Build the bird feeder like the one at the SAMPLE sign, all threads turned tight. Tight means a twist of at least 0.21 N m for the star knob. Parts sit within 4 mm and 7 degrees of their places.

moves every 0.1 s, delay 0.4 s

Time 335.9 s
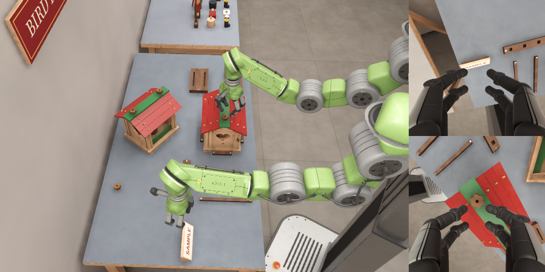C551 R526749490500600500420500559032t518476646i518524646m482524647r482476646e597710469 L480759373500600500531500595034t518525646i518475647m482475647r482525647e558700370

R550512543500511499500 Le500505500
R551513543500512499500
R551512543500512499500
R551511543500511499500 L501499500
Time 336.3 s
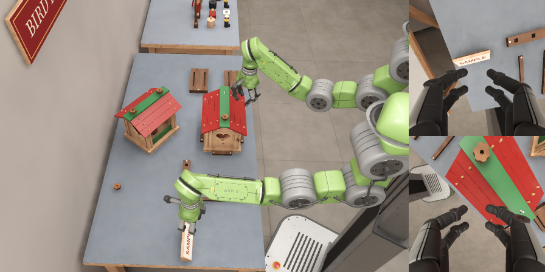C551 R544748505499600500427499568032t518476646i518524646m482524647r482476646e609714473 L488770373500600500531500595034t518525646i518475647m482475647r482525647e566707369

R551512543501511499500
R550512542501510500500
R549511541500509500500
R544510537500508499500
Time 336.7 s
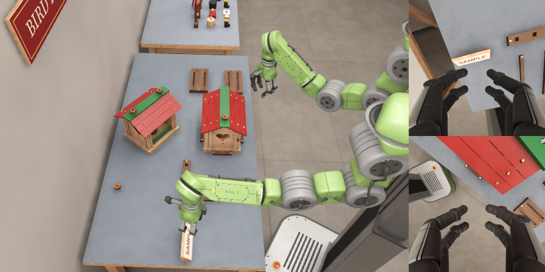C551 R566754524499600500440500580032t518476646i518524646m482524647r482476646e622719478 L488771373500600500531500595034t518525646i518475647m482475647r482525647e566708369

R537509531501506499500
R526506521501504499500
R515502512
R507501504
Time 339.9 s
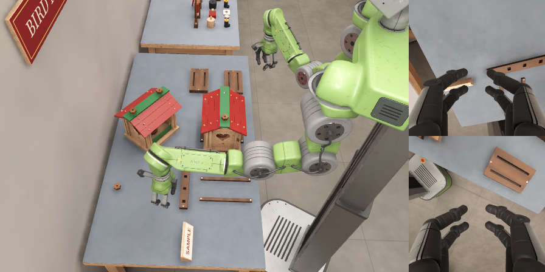C551 R574763578500600500458500591032t518476646i518524646m482524647r482476646e610724513 L463771399500600500531500595034t518525646i518475647m482475647r482525647e541708395

B540501499
B546501500
B549501500
B549501500
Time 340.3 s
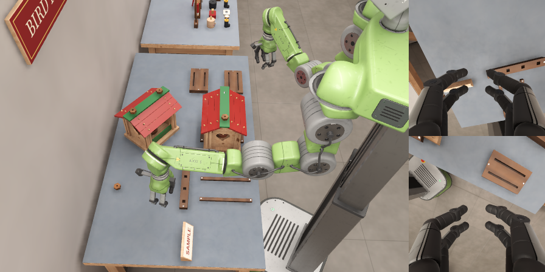C551 R572761579500600501458499591032t518476646i518524646m482524647r482476646e605724516 L460770399499600501531500595034t518525646i518475647m482475647r482525647e536708397

B548502500
B545502500
B540501500
B533501500
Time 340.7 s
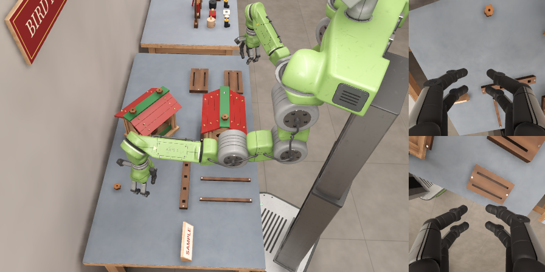C551 R553763591501600500458500591032t518476646i518524646m482524647r482476646e588724526 L441771411500600500531500595034t518525646i518475647m482475647r482525647e519708407

B526501500
B517500499
B507500500
hold
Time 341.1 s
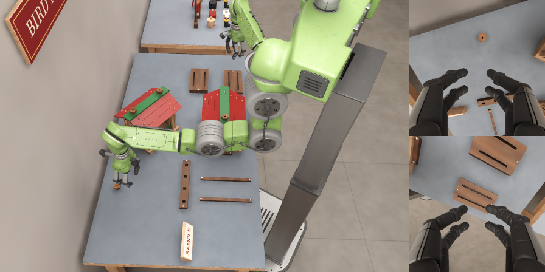C551 R536762600500600500458500591032t518476646i518524646m482524647r482476646e571724535 L425771420500600500531500595034t518525646i518475647m482475647r482525647e503708417

hold
hold
hold
hold
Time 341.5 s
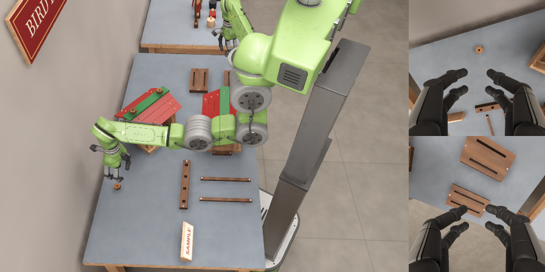C551 R529763605501600500458500591032t518476646i518524646m482524647r482476646e565724539 L417772425500600500531500595034t518525646i518475647m482475647r482525647e496708421

hold
hold
hold
hold
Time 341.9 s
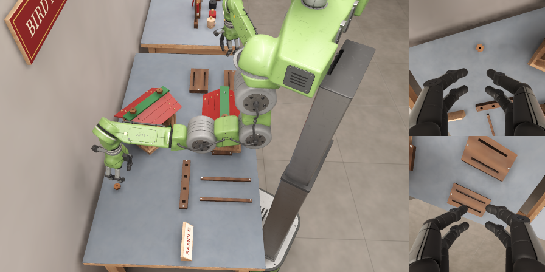C551 R531762604500600500458500591032t518476646i518524646m482524647r482476646e565724539 L419771424500600500531500595034t518525646i518475647m482475647r482525647e496708421

L500503499500501500500
L497509501500502500500
R499500500 L494520503500506500500
L490530504500510500500
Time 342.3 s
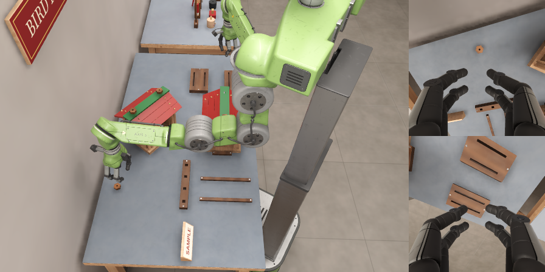C551 R530762604500600500458500591032t518476646i518524646m482524647r482476646e565724539 L418771425500600500531500595034t518525646i518475647m482475647r482525647e496708421

L488540504500513500500
L488545504500514501500
L491541503500512501500
L494534502500509501500
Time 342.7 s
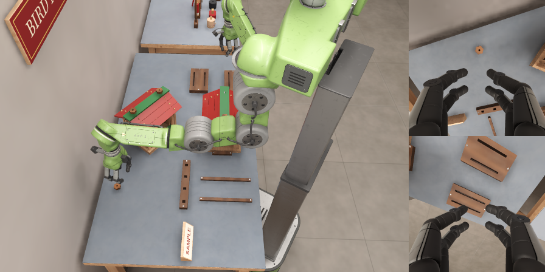C551 R530762604500600500458500591032t518476646i518524646m482524647r482476646e564724540 L417776425500600500535500594034t518525646i518475647m482475647r482525647e494710421

L497524500500505502500
L499513500500502502500
L501505500
hold
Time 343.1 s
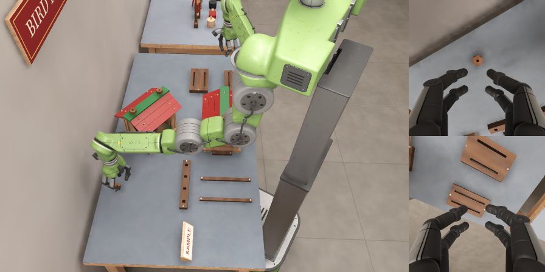C551 R530762604500600500458500591032t518476646i518524646m482524647r482476646e564724539 L412794427501600500552500585034t518525646i518475647m482475647r482525647e486714422

hold
hold
hold
hold
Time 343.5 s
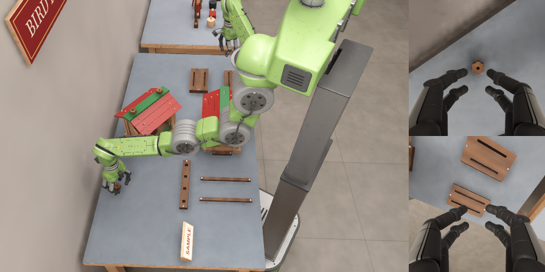C551 R530762604500600500458500591032t518476646i518524646m482524647r482476646e565724539 L410801427500600500556500583034t518525646i518475647m482475647r482525647e484715423

hold
L500499500
hold
hold
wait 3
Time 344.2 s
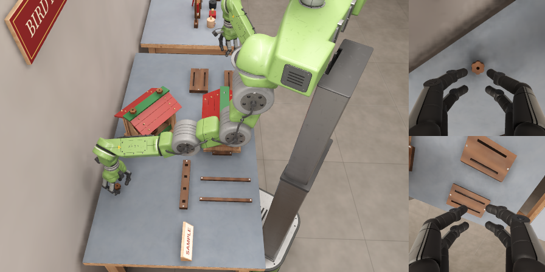C551 R530762604500600500458500591032t518476646i518524646m482524647r482476646e564724539 L410801427499600500556501583034t518525646i518475647m482475647r482525647e484715423

hold
L501503500
L501506500
L501510500501500499500
L501513500
L501511500
L502508499
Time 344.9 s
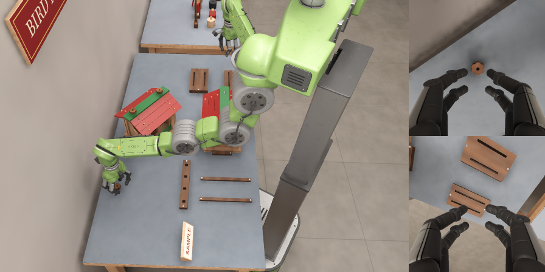C551 R530762604500600500458500591032t518476646i518524646m482524647r482476646e564724539 L410802428499600500556501583034t518525646i518475647m482475647r482525647e484715423

L501503499
hold
hold
L501499500
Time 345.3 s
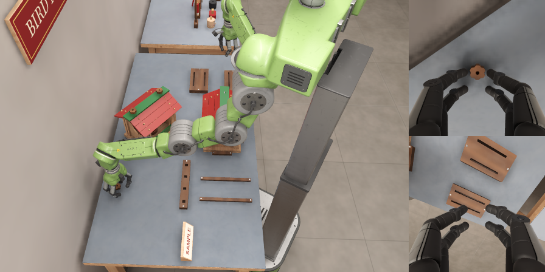C551 R530762604500600500458500591032t518476646i518524646m482524647r482476646e564724539 L410807428501600501556499583034t518525646i518475647m482475647r482525647e482715423

Lt500498500i500503500m500503500r500497500
Lt500492500i500508500m500505500r500495500
Lt500490500i500505500m500505500r500495500
Lt500496500i500505500m500505500r500495500
Lt500502500i500500499m500505500r500495500
Lt500498499i500503499m500501499r500498499
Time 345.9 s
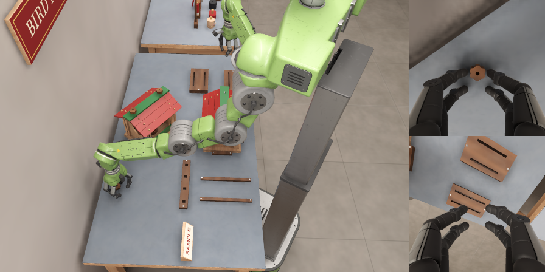C551 R530762604500600500458500591032t518476646i518524646m482524647r482476646e565724539 L410808428501600501556499583033t518525646i518475647m482476647r482525647e481716423

Lt500487496i500515495m500513495r500486495
Lt500478491i500528488m500525487r500475487
Lt500473487i500537481m500532482r500468482
Lt500476489i500534483m500520489r500480489
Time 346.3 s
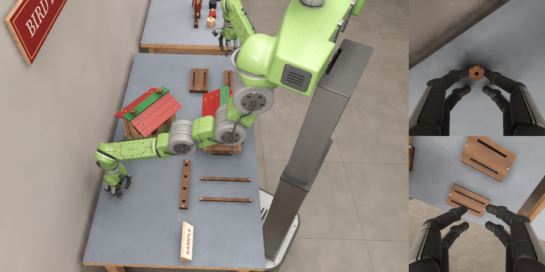C551 R530762604500600500458500591032t518476646i518524646m482524647r482476646e564724539 L410808428500600501556499583024t518520647i518479647m482482647r482519647e481716423

Lt500478490i500532485m500517492r500484492
Lt500480491i500530486m500514493r500486493
Lt500481492i500528488m500513494r500487494
Lt500483493i500526489m500510495r500490495
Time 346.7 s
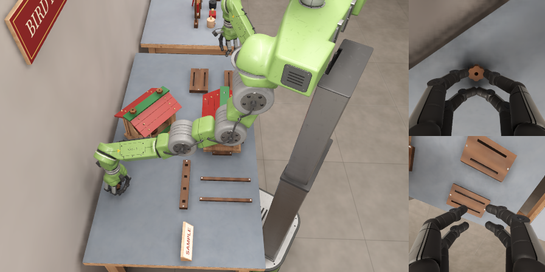C551 R530762604500600500458500591032t518476646i518524646m482524647r482476646e564724539 L410808428500600501556499583019t518516646i518481646m482495641r482505641e481716423

L501495499t500484493i500525490m500509496r500491496
L501488499t500484494i500523491m500508497
L501476500500501500500t500485494m500507497r500492497
L501463500500502500500i500522492r500493497
L502451501500503500500t500486494i500521492m500506497r500494497
L503443503500505500500t500487495i500520493m500505498r500495498
L507441509500507499500i500519493e509488504
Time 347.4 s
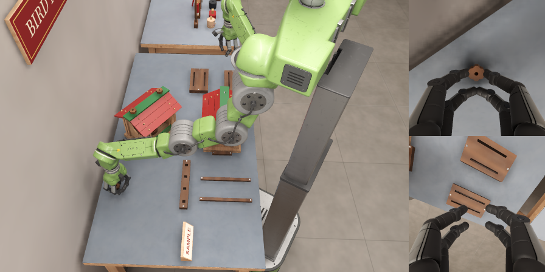C551 R530762604500600500458500591032t518476646i518524646m482524647r482476646e565724539 L410806427500600500556499583020t518517646i518481646m482494642r482506642e482715423

Re499500501 L513444517500508499500m500504498r500496498e510488506
L521452527500510499500t500488495i500518493
L528461535500513499500t500488496i500518494m500503499
L535472542500516499500r500497499
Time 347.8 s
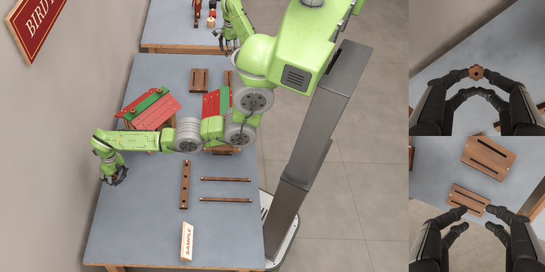C551 R530762604500600500458500591032t518476646i518524646m482524647r482476646e565724539 L410786428499600500560500580020t518517646i518481647m482494642r482506642e487711423

L540479546500517499500
L542485547500519498500
L544489546500520498500t500489496i500516494m500502499r500498499
L545491546501521499500t500490496i500515495m500501499r500499499e522504507
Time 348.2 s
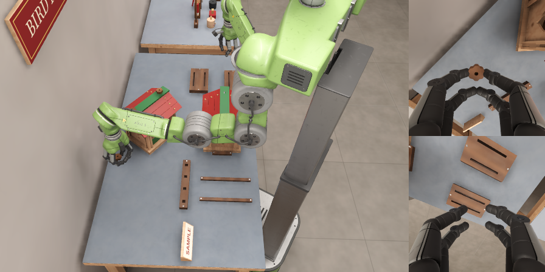C551 R530762604500600500458500591032t518476646i518524646m482524647r482476646e564724540 L419765439499600500572501570020t518517646i518480647m482494642r482506642e496707426

L546491545501521499500i500514496e520506506
L547491544500522499500t500491497m500500499r500500499e517505506
L548490543500522499500i500514495m500501500r500499500e515503506
L549490541501522498500t500490496i500516494e513499505
